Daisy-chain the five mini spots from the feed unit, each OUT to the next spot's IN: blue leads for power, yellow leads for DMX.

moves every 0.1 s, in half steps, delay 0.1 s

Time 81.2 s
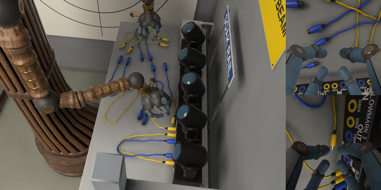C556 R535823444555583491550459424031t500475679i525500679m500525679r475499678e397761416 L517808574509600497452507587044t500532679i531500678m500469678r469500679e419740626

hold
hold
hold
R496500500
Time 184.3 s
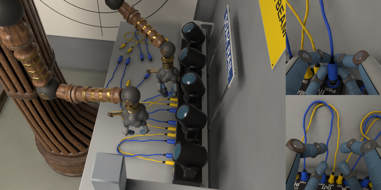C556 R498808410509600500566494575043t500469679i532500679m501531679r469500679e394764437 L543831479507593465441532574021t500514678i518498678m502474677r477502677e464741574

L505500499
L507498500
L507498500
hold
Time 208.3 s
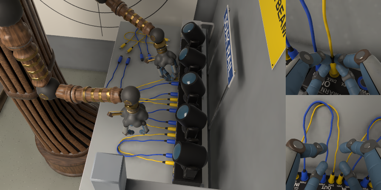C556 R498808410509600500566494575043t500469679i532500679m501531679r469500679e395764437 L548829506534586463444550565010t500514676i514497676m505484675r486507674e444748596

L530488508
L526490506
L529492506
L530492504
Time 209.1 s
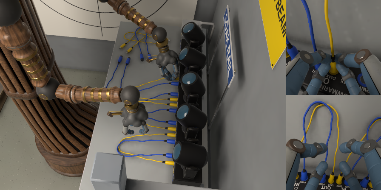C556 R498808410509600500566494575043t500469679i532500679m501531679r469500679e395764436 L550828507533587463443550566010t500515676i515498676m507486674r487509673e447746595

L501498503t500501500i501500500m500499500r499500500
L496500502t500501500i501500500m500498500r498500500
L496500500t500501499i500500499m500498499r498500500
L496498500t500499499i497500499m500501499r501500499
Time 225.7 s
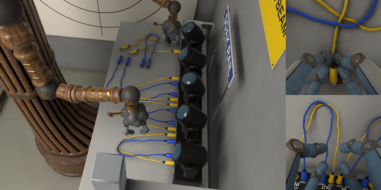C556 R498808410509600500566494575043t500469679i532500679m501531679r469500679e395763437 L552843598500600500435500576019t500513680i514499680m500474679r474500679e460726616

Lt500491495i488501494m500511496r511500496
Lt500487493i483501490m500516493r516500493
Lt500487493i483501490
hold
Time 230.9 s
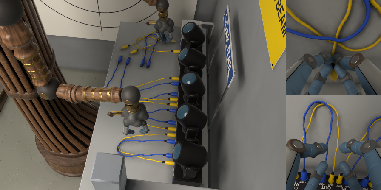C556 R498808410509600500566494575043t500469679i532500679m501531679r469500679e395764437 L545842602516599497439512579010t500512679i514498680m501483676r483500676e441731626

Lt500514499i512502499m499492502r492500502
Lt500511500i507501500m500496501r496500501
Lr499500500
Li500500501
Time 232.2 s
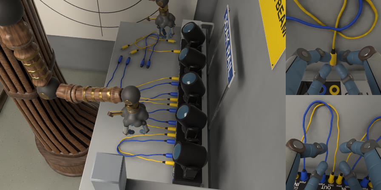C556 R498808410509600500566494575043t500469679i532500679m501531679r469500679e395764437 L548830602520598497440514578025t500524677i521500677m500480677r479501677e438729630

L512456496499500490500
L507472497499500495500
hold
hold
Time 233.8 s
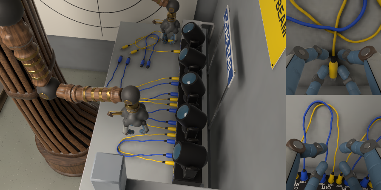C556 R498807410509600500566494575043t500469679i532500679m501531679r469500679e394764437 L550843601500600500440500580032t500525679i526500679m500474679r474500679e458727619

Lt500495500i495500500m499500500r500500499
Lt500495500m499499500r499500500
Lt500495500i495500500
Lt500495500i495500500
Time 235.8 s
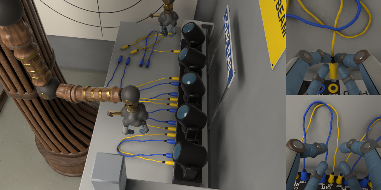C556 R498807410509600500566494575043t500469679i532500679m501531679r469500679e394764437 L548828602508600499438506578018t500516678i517499677m502478678r478502677e447725630

L510506494
L504504498
hold
hold
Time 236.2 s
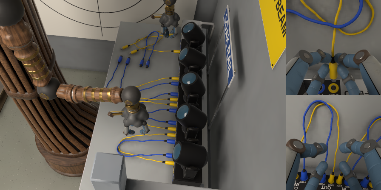C556 R498808410508600500566494575043t500469679i532500679m501531679r469500679e395764437 L551830602508600499438506578018t500516678i517499677m502478678r478502677e449725628

hold
L508494498
L517492494500502500500
L520494493
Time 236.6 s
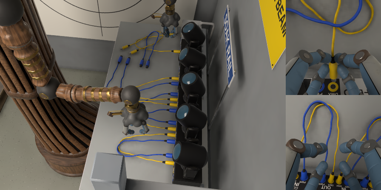C556 R498808410509600500566494575043t500469679i532500679m501531679r469500679e394764437 L552829602509600498438507578018t500516678i517499677m502478678r478502677e450725628

L516498496
L514496497
L510496499
L507496497
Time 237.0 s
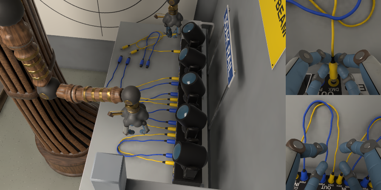C556 R498808410509600500566494575043t500469679i532500679m501531679r469500679e395764437 L556829601508600498439506579018t500516678i517499677m502478678r478502677e454723626

L507498497
L507498497
L507496497
hold
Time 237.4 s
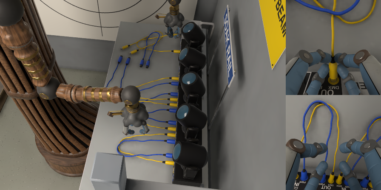C556 R498808410509600500566494575043t500469679i532500679m501531679r469500679e394764437 L558829601508600498438506579018t500516678i517499677m502478678r479502677e456723624

hold
L501496498499500490500t500488493i483501490m497516491r514497492
L500498500499500483500t500478486i470501479m497530480r528497482
L498496499498502480500t500470478i458501466m497541468r539497470
L498496499498502480500i458502466m497542467r537496471
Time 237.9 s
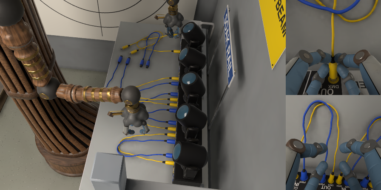C556 R498808410509600500566494575043t500469679i532500679m501531679r469500679e395764437 L558830601514599498439511578017t500515677i517498677m503479677r481503676e452725626

L500496500497500482500i460505467m494539470r531493476e468512511
L503494499498498485500i461507467r530492477
L507490500499500490500i461508467
L512488500t501473479m493538470r530491477
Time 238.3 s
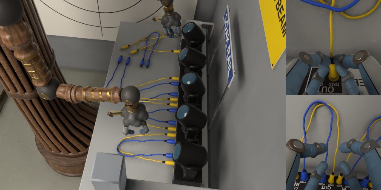C556 R498808410509600500566494575043t500469679i532500679m501531679r469500679e395764437 L558830601526596496441520578012t500513676i514495676m505482675r486505673e444728628

L516486500500500496500
L519486500t501472479i461509467r529490478
L522486499t501473480i461510467r529489478
L521488501i461505468m494538470r532495473
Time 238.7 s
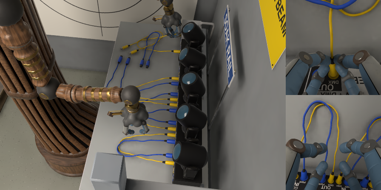C556 R498808411509600500566494575043t500469679i532500679m501531679r469500679e395764437 L560829601527596496442520579011t500513676i514495675m506482675r486505673e444728628

L522488499
L524490498
hold
L522490499
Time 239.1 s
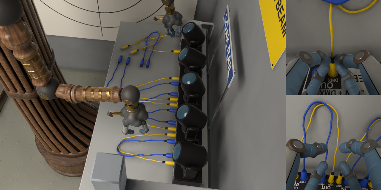C556 R498807411509600500566494575043t500469679i532500679m501531679r469500679e395764437 L561829601526596496442520579010t500514676i515497676m507484675r487507673e446727627

hold
hold
L512492500t500485491i478502486m496519488r517496489
L503496499t500499500i499500500m500500501r500499500
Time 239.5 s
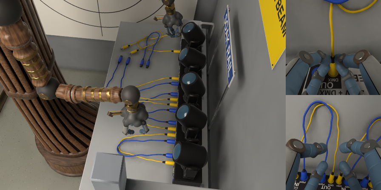C556 R498808411509600500566494575043t500469679i532500679m501531679r469500679e395764436 L561829601526596496442520579010t500514677i515497676m507485674r487507673e447727627

L498498499t500501500i501500500m500499500r499500500
L494500499t500501500i501500500m500499500r498500500
Lt500501499i501500499m499498499r498500499
L494498499t500498499i498500499m499501499r501499499
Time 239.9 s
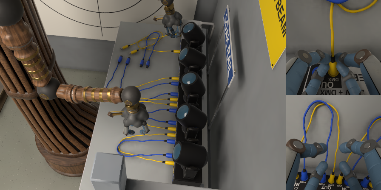C556 R498808410509600500566494575043t500469679i532500679m501531679r469500679e395764437 L561829601528596496442521579015t500517678i518497677m508482675r485508674e444728628

L491490499t500504499i504500500m499496500r496499500
L487480499t500512500i511502501m496490502r489496503
L474462501499498497500t500516501i514503502m495489503r488495505
L461448500500500496500t500507502i507503502m495494503r493495505e457494530
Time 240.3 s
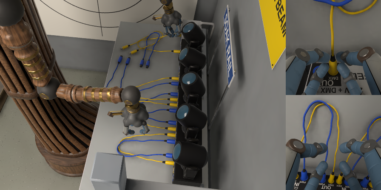C556 R498808410509600500566494575043t500469679i532500679m501531679r469500679e395764437 L559826601529596496442521578028t500524677i523498677m505477676r479505675e442728629

L449446493500510496500t500504501i505501501m496495502r493496503e451490536
L441454479499522497500i502501501e454488533
L441472455501542505500
L442490433504562512500r498499500
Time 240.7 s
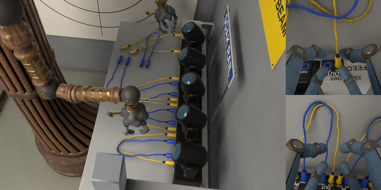C556 R498808410509600500566494575043t500469679i532500679m501531679r469500679e394764437 L547815598531595493452523585041t500531678i530500678m500470679r471501678e430727637

L446500419506574513500m500499500
L446504414508580514500
L446504412511582513500
L446504412510582511500
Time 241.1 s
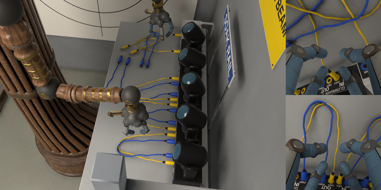C556 R498808410508600500566494575043t500469679i532500679m501531679r469500679e395764437 L535816581516598485503514599043t500531678i531500679m500469679r469500678e435719641

L444502413508580507500
L443502415505580503500e564468487
L445502416503578502500
L448504423501572503500
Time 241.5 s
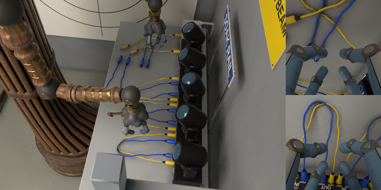C556 R498808410509600500566494575043t500469679i532500679m501531679r469500679e395764437 L523817562503599486560509580043t500531678i531500679m500469679r469500678e448712640

L461504440499554502500
L475504460500534500500
L486500480500518500500
hold
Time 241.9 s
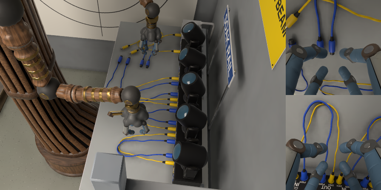C556 R498808410509600500566494575043t500469679i532500679m501531679r469500679e395764437 L516818551498599486583509554043t500531678i531500679m500469679r469500678e457709636

hold
hold
L498514499503498499500
L497534498508498498500
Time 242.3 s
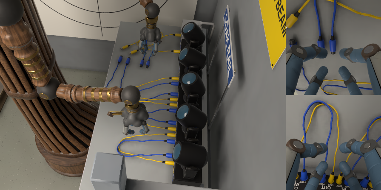C556 R498808410509600500566494575043t500469679i532500679m501531679r469500679e394764437 L515818551497599486585509552043t500531678i531500679m500469679r469500678e458709636

L494556499514498497500
L496568500516496496500
L496568500514496497500
L496558500511498497500
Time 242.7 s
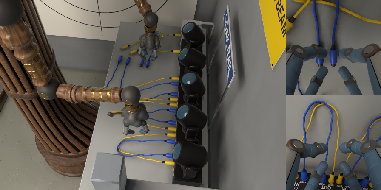C556 R498808410509600500566494575043t500469679i532500679m501531679r469500679e395764437 L515832551499600496584503555043t500531678i531500679m500469679r469500678e460714630

L497544501
L497534498t500498500i497500500m500502500r502500500
L498522499t500496500i495500500m500504500r504500500
L497512498m500504500
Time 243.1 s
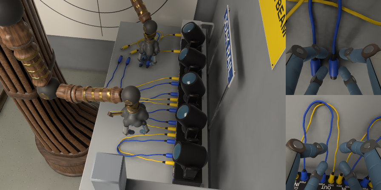C556 R498808410509600500566494575043t500469679i532500679m501531679r469500679e394764437 L515842551500600500583500555041t500530678i530500679m500470679r470500678e461719624

Lt500496500i495500500m500504500r504500500
Lt500496500i495500500m500499500r499500500
Lt500496500i495500500
Lt500496501i495500500
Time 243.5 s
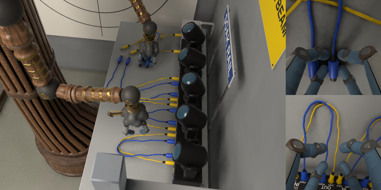C556 R498808410509600500566494575043t500469679i532500679m501531679r469500679e395764437 L515843551500600500583500555034t500525678i524500679m501472679r472501679e461720623

Lt500496500i494500499m499499500
Lt500496500i494500500
Lt500495500i495500500
Lt500495500i498500500
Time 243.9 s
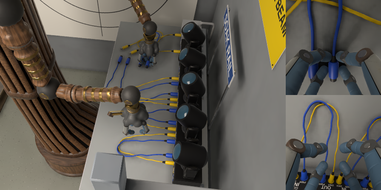C556 R498808410509600500566494575043t500469679i532500679m501531679r469500679e395764437 L515843551500600500583500555030t500521679i518500679m500471679r471500679e461720623

Lt500499499i496500498m500503499r503500499
Lt500496496i491501494m500509496r509500496
Lt500493495i485501492m500514494r514500494
Lt500491495i486501492m500513494r514499494
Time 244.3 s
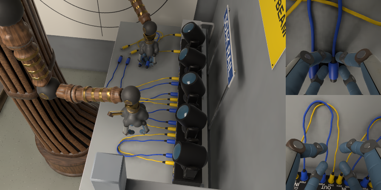C556 R498808410509600500566494575043t500469679i532500679m501531679r469500679e395764437 L515843551500600500583500555026t500518678i516499678m500474678r472501678e461720623

Li486501492m500512494
L498496499m499511495
L497488501
L499476502
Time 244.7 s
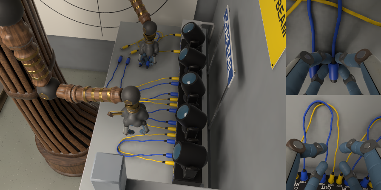C556 R498808410509600500566494575043t500469679i532500679m501531679r469500679e395764437 L515842551500600500583500555022t500517677i515498678m501476677r474502678e461720624

L502462504500492500500
L508448507499482502500
L519442516499464502500
L531442526498448503500
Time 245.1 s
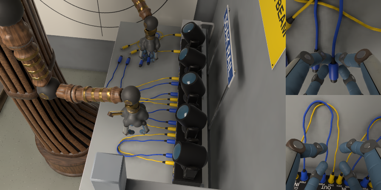C556 R498808410509600500566494575043t500469679i532500679m501531679r469500679e395764437 L516833553500600499577501563022t500517677i515498678m501476677r474502678e460717627

L535446530494436506500
L539452532494430506500
L540462535493428508500
L541472533491428511500e488514497
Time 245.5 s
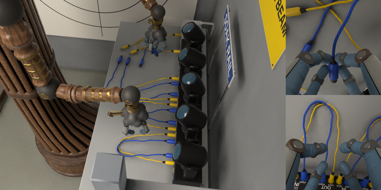C556 R498808410509600500566494575043t500469679i532500679m501531679r469500679e395764437 L525822559497600494537506593022t500517677i515498678m501476677r474502678e455718631

L541484533488430509500e487516495
L539494532486432508500e482522491
L536504533483432509500e477528488
L536512533482434508500e476532486
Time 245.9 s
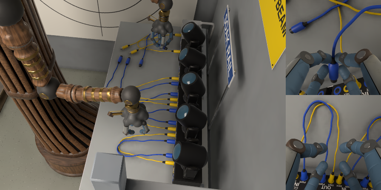C556 R498808410509600500566494575043t500469679i532500679m501531679r469500679e395764437 L534819567495598482483517597022t500517677i515498678m501476677r474502678e450722630

L534524529481438505500e476534481
L534532525480444502500
L532534517486462501500
L528530507494480499500
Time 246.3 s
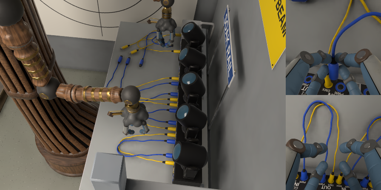C556 R498808410509600500566494575043t500469679i532500679m501531679r469500679e394764437 L543825573502594466442529576022t500517677i515498678m501476677r474502678e445729626

L522520499498490499500
L512510496
hold
L498498499
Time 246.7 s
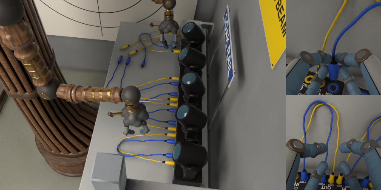C556 R498808410509600500566494575043t500469679i532500679m501531679r469500679e395764437 L547830573504593464437530571022t500517677i515498678m501476677r474502678e447731622

hold
L498498499501500498500
hold
hold
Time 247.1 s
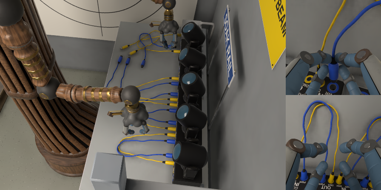C556 R498808410509600500566494575043t500469679i532500679m501531679r469500679e394764437 L547830573505593465437530572022t500517677i515498678m501476677r474502678e447731622

L507500497499502495500
L515500495499502490500
L517500494499502490500
L516498496500502493500
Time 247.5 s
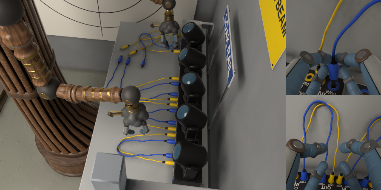C556 R498808410509600500566494575043t500469679i532500679m501531679r469500679e395764437 L549830573508593464439533572022t500517677i515498678m501476677r474502678e447731622

L514498497
L512498496
L509498496
L508496498
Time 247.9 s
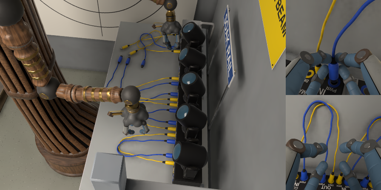C556 R498808410509600500566494575043t500469679i532500679m501531679r469500679e394764437 L553831572510593464441535572022t500517677i515498678m501476677r474502678e449731620

L507496497
L504498498
L504498498
hold
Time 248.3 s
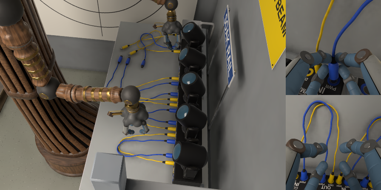C556 R498808410509600500566494575043t500469679i532500679m501531679r469500679e394764437 L554830572511593464440535572022t500517677i515499678m502476677r475502677e451731620

hold
L501498498498498492500t500489494i482501490m498515493r516497492
L499498497497494482500t500479487i468501478m498528483r530497482e464516509
L498496499496494479500t500470479i457501464m498540470r541497469
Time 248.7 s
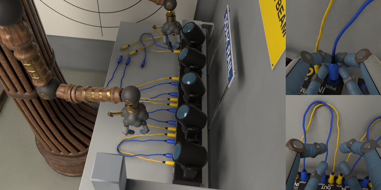C556 R498808410509600500566494575043t500469679i532500679m501531679r469500679e395764437 L555831572515592463441538571021t500517677i516499678m502477677r476503677e449732620

L500494500496494479500t500470478i456501463r541497469
L503490499496492479500m495538471
L506490501497492482500t500473480r532492476
L511488504
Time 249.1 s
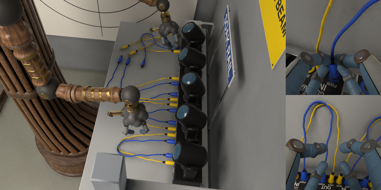C556 R498808410509600500566494575043t500469679i532500679m501531679r469500679e394763437 L554830572530588462444548567013t500514676i514496677m506482674r484508672e438737621

L516486505500498493500
L519486504500498496500
L522486506
L525486505
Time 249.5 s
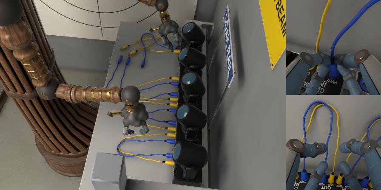C556 R498808410509600500566494575043t500469679i532500679m501531679r469500679e395763437 L556829572532587462444549567012t500514676i514496677m507482674r486509672e436738621

L527488505
L526490504
L527490502
L527490502
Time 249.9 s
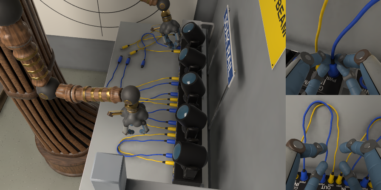C556 R498807411509600500566494575043t500469679i532500679m501531679r469500679e395763437 L557829573531587462444549567011t500515676i514497677m508484673r486510672e438737621

Lm492533474
hold
hold
L513494501t500475483i460502469m495529478r527495480
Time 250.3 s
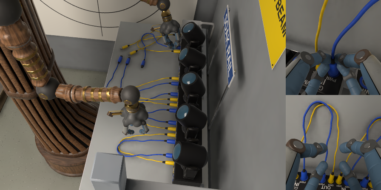C556 R498807410509600500566494575043t500469679i532500679m501531679r469500679e395763436 L557829572531587462444549567011t500515676i515498677m508484673r486510672e439737620

L503496502t500488492i478502485m496516491r514495492
L497496501t500504500i502502498m496498502r496496503
L496498500t500510502i511503501m495489506r489496506
L495498497t500511503i512503502m494488507r487495507
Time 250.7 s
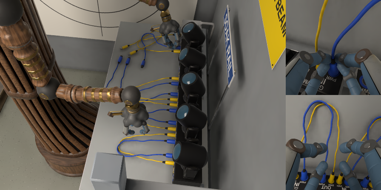C556 R498808410509600500566494575043t500469679i532500679m501531679r469500679e395763436 L557829572533587462445550567013t500517676i516498677m509485673r485511673e436738621

Lt500510503i512502502m493487506r487494506
L492492502t500509501i511501501m492487502r485489503
L488482504t500507500i507500500m496492500r491493500
L478466506506498501500m498496499r496497499e486492520
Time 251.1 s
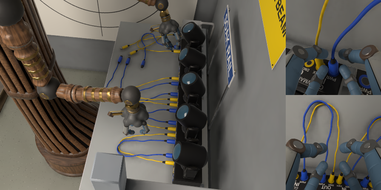C556 R498808410509600500566494575043t500469679i532500679m501531679r469500679e395763437 L556828573533586462444550566041t500530679i530501678m500469680r469501680e435738621

L467454504512498503500t500501500i500499500m501501499r502501499e479490527
L455448497520504502500t500499500m501502500e481488528
L449448488526512504500e490482529
L445464479525528505500e510470529
